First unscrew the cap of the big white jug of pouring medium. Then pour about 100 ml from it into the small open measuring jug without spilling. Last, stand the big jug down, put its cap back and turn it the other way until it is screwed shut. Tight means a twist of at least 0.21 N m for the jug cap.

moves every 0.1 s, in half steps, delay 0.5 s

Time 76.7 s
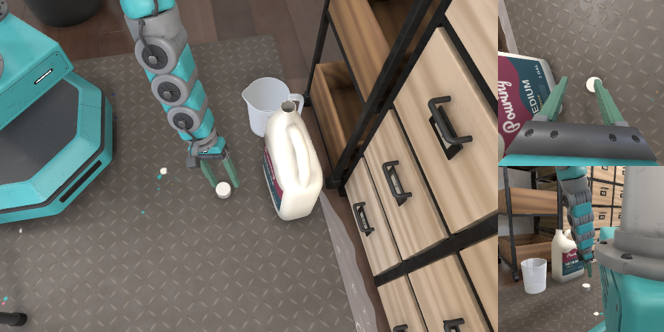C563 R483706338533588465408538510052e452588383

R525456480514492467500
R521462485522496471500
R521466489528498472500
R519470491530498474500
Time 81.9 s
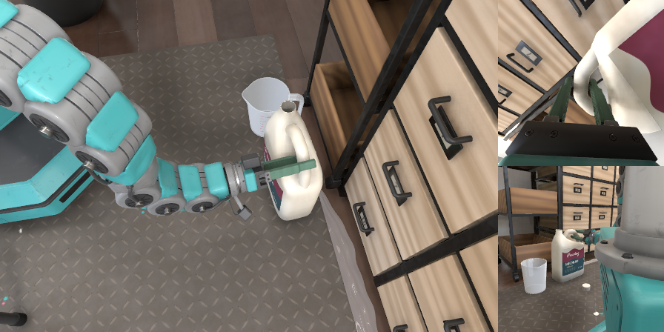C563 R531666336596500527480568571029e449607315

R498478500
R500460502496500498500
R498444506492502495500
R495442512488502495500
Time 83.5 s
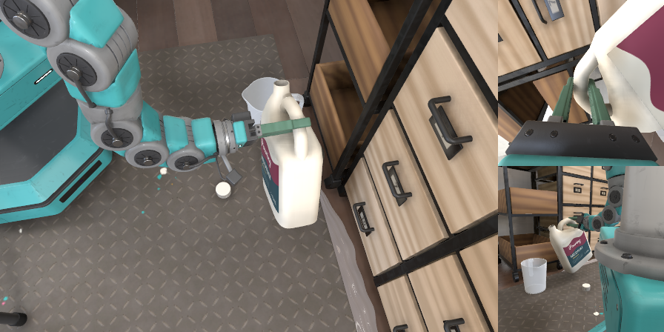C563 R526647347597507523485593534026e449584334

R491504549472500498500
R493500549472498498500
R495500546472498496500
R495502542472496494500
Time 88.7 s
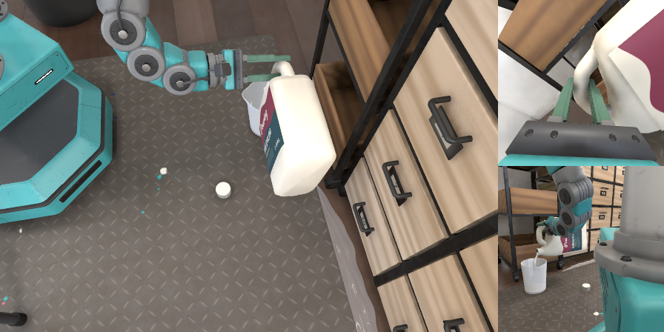C563 R520652388597514518502574432026e445586395

hold
hold
hold
hold
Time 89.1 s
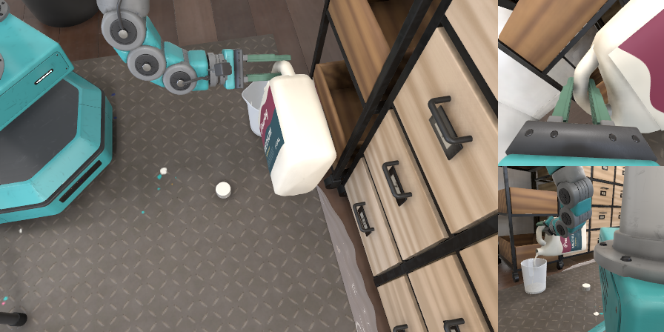C563 R520652388597514518502574432026e445586395

hold
hold
hold
hold
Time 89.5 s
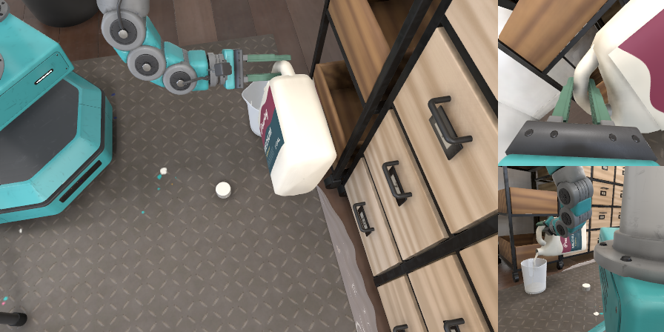C563 R520652388597514518502574432026e445586395

hold
hold
hold
hold
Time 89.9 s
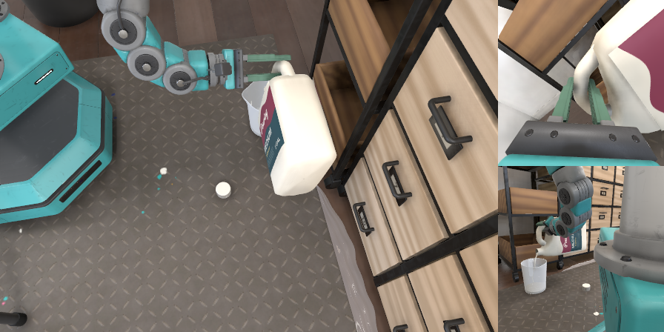C563 R520652388597514518502574432026e445586395

hold
R498498500
hold
hold
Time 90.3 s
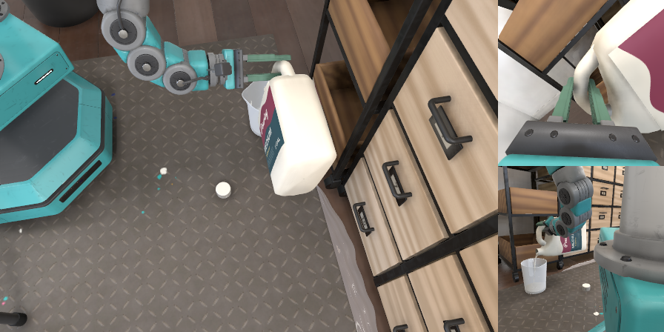C563 R520652388597514518502574432026e445586395

hold
hold
hold
hold
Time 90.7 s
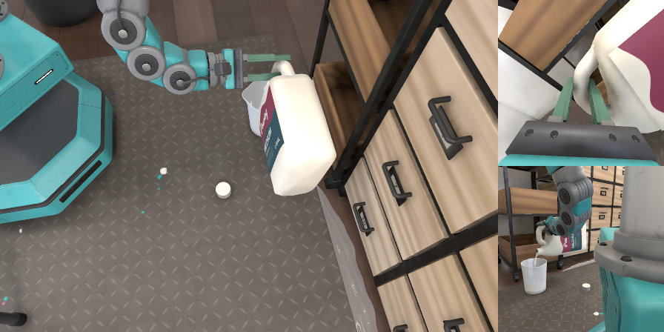C563 R520652388597514518502574432026e445586395

hold
hold
hold
hold
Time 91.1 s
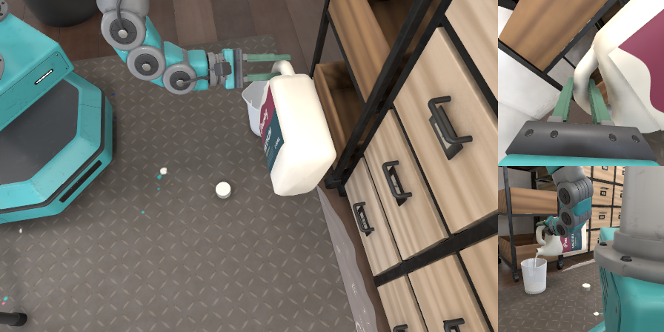C563 R520652388597514518502574432026e445586395

hold
hold
hold
hold
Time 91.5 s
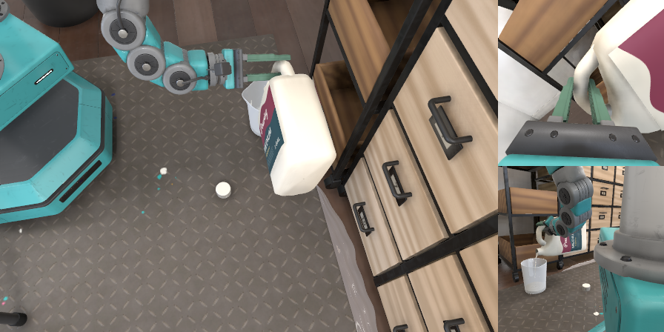C563 R520652388597514518502574432026e445586395

hold
R498500502496500498500
hold
R500498498
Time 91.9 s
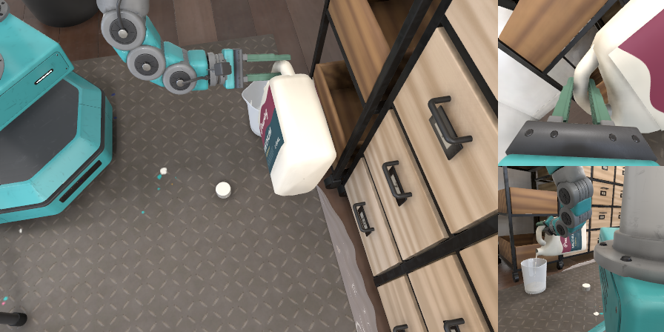C563 R520652388597514518502574432026e445586395

R501498492502500500500
R501498486508502501500
R501498480512502503500
R502498476516502503500
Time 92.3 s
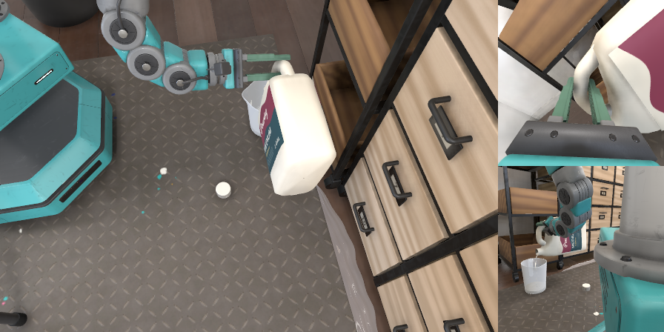C563 R520652388598513518502573432026e445587396

R502496476516504503500
R500494476514504503500
R501494480512502501500
R501496486510502499500
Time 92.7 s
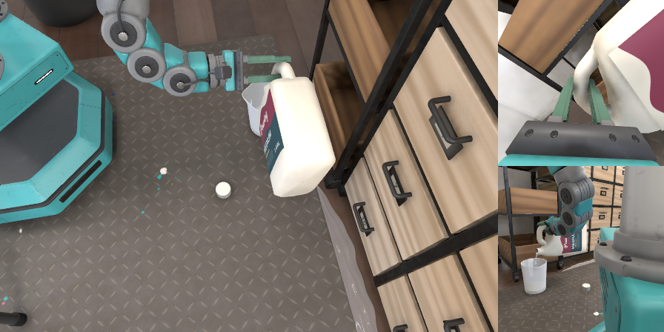C563 R520652386597514518500578438026e446586392

R499498490504502500500
R498498494502500502500
R500498496
hold
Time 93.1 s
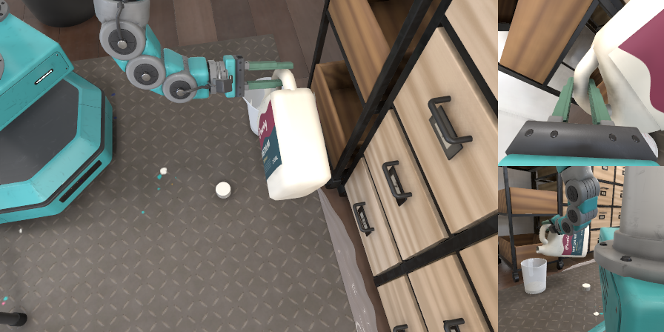C563 R521651381597514518497586448026e447584386

hold
hold
hold
hold
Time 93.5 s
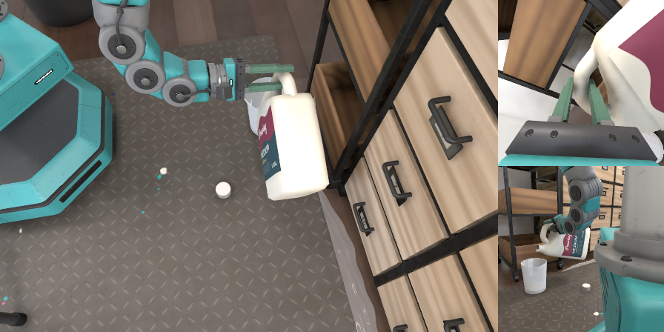C563 R521651379597514518496589454026e448584383

hold
hold
hold
hold
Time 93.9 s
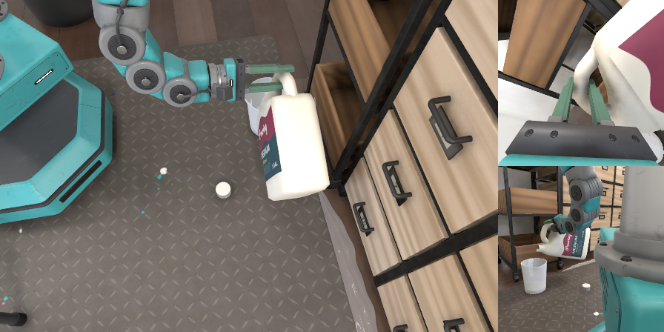C563 R521651379597514518496589454026e448584382

R499496490506502500500
R499494482516504503500
R500492474522504505500
R502490468526504504500
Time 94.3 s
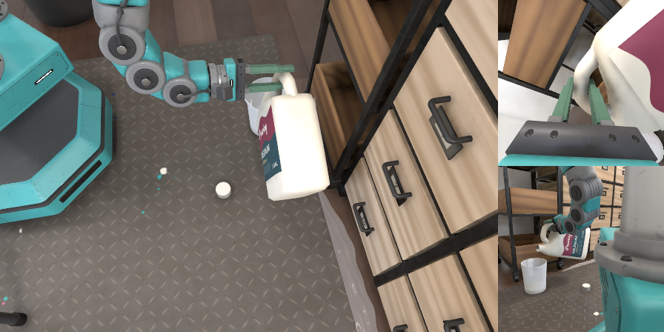C563 R521651379597514518496589454026e448584382

R502488462528504504500
R503488460528504504500
R505490454528502502500
R505494448528502502500
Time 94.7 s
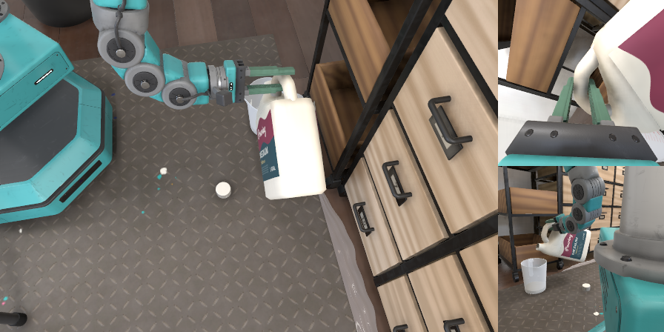C563 R521650377597514518493593463026e448583380

R503494446528502502500
R505492448530502500500
R505492450530502500500
R505492450530502502500
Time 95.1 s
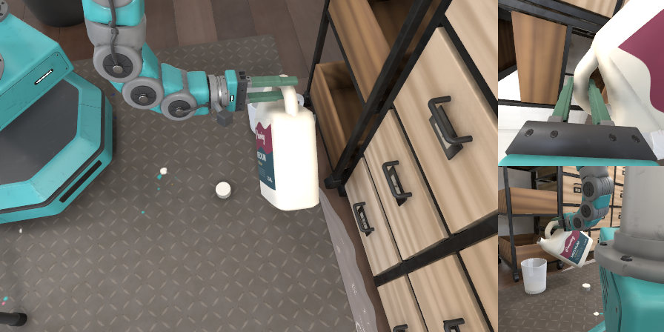C563 R522648369597514518489599487026e449580368

R503494452530502502500
R503500456530500500500
R505508460532500500500
R508510461532500502500e494520430
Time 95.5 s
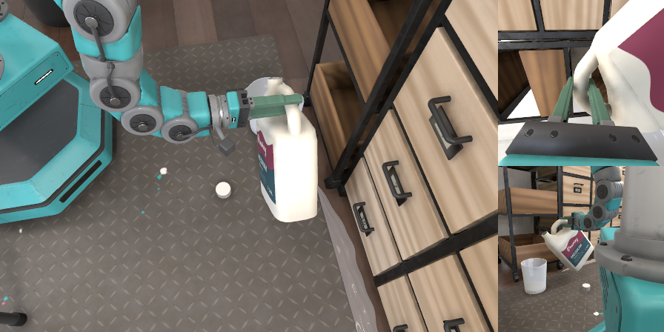C563 R523647357597509521488599512026e449581352

R508512463530500504500
R506520466530498502500
R506530470532498502500
R506538474532498504500
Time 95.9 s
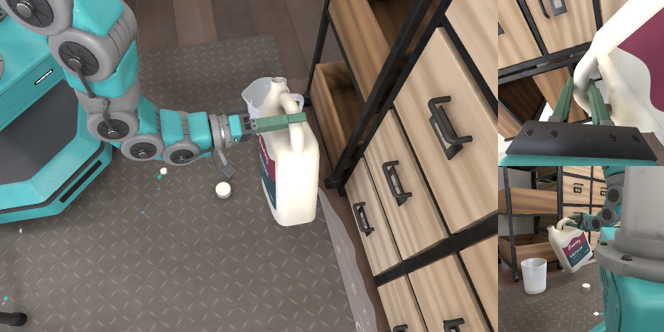C563 R525647347597505522487592536026e449583337

R505544480524500504500
R501552488516500505500
R501542492510500503500
R500532496
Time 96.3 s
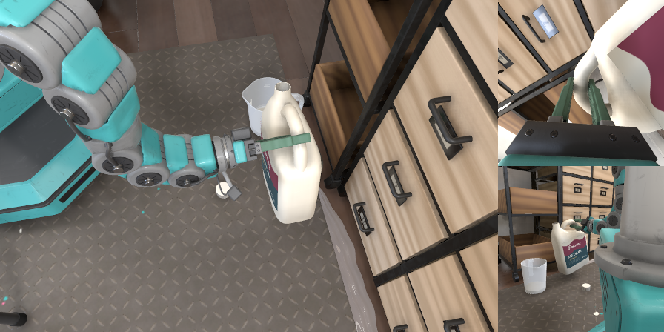C563 R527652339597500524485578560026e448593321

R498522500502500502500
R498512500
R500504500504500500500
hold
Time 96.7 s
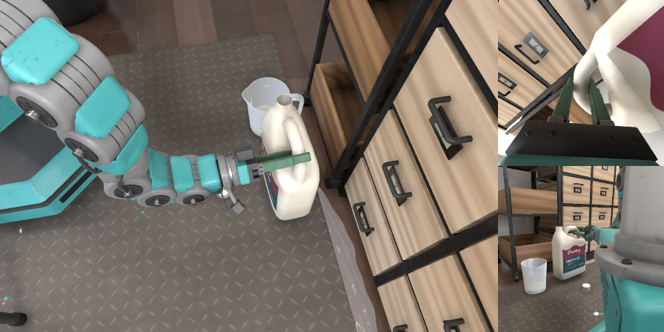C563 R528661336597499525483569570026e448602316

R498502502
hold
R498502502504500502515
hold
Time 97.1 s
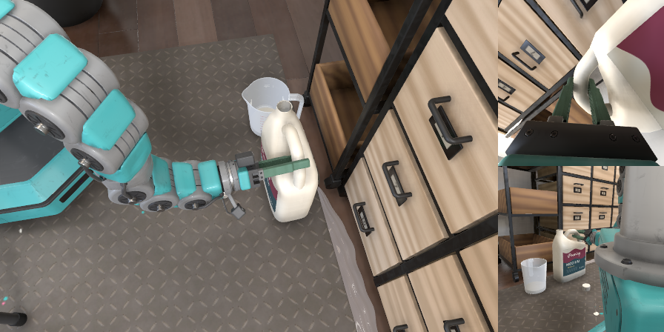C563 R528665335597500524482568571026e448606315

R498500502
hold
hold
R500500500
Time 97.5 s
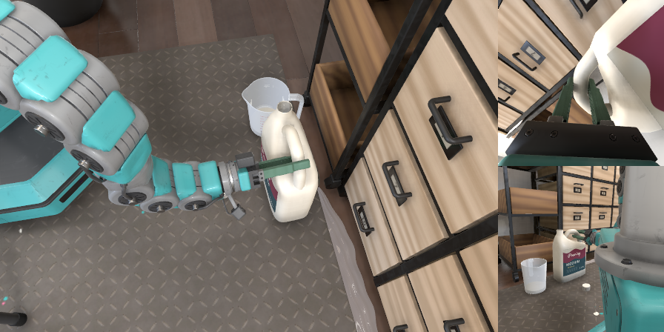C563 R528665335597500524482568571026e448606315

R498500500
R484500495
R467500492
R451500487
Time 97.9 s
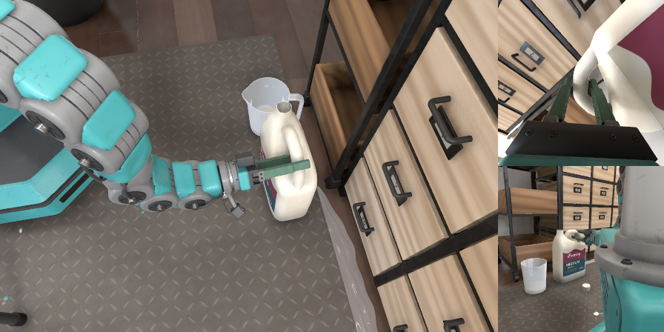C563 R528665336597500524482567572040e448606315

R443502484496500504500
R453506487489504515500
R467510492484508525500
R475510490480510529500
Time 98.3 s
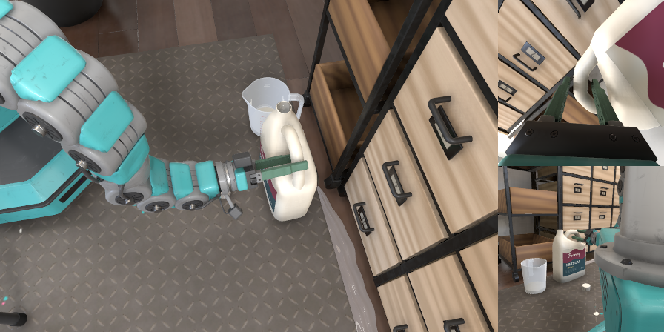C563 R525665335597500524482567572041e448606314

R475508490478512529500
R471510490478512529500
R473508488476510528500
R469512490474508528500
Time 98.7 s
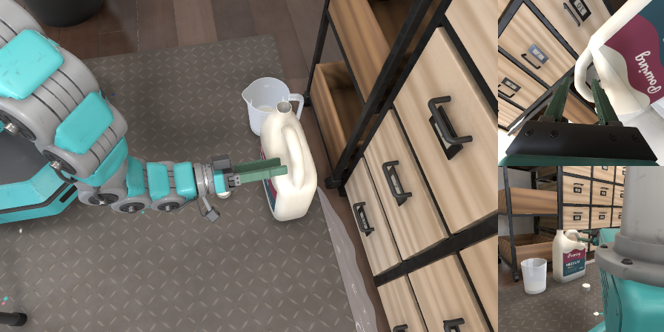C563 R515666332597509521478569569041e442602312

R469510490472508528500
R467512492474508528500
R465514492474508530500e504450556
R466516496472506530500
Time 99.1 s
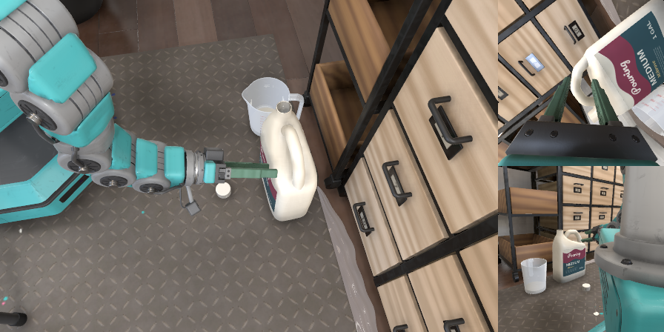C563 R509668330594532510469574560041e441587319

R464522498472504530500
R466526502474504530500
R468528506476502532500
R471530512478500533500
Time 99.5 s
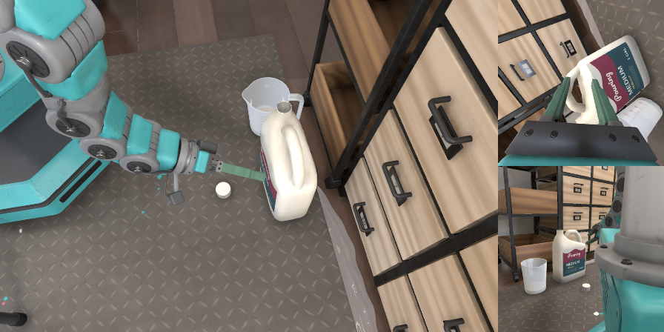C563 R502670328587550497457577547041e441576330

R473534516480500533500
R473540522486500535500
R474546528492500539500
R474548532500502538500
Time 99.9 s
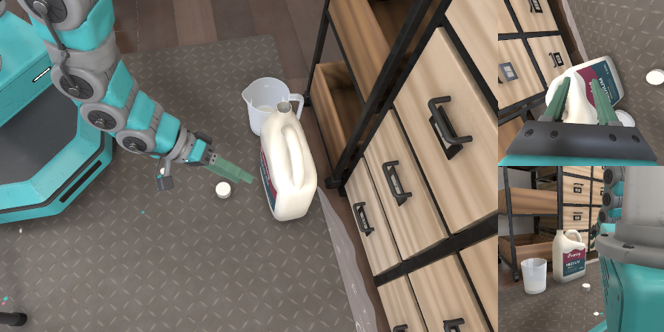C563 R495674328574565483442574533041e444569345

R476550534510506537500
R474552532516510535500
R478550529518512531500
R477550523520514531500
